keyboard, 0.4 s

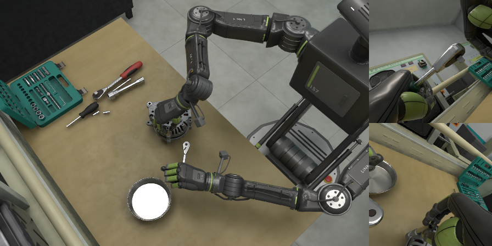R -65 1071 555, -1 100 -1, -98 -1 -19, 5, tips 16 37 124, 23 57 125, 6 56 125, -10 41 61, -22 40 54. L -77 1063 388, -89 46 8, 45 89 -7, 0, tips 24 -67 106, 21 -45 62, 6 -40 64, -10 -39 62, -18 -34 50. Camera 1968, -1 88 47, 100 1 0

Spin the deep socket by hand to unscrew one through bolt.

R> q42 j1 x5 thumb 0 5 -2 index 0 -2 -1 middle 1 -2 0 ring 0 2 -4 little 0 1 -2
